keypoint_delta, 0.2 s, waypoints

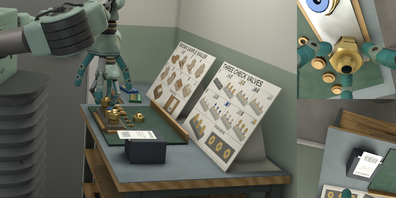R -103 316 1316, 0 100 0, 0 0 100, 142, tips 0 -82 147, 71 41 147, -71 41 147. L -129 499 1858, -1 100 0, -92 -1 -39, 46, tips 0 31 146, 27 -15 147, -27 -15 147. Base. Camera 572, 2 25 97, 100 -7 0

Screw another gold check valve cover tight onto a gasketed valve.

R500500500500500500500500500 L499500500558500455445500544t500502500i500499500m498498500 B500500500
